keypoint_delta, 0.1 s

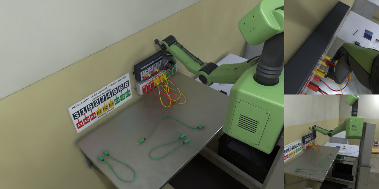R 60 855 1220, -46 88 -15, 62 44 65, 0, tips 19 36 106, 18 57 107, 6 45 62, -10 43 56. Base. Camera 1030, -5 65 76, 100 8 0

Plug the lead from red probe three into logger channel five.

R502497497505502503499498498t502515492i504483489m500501499r500501499 B500500500
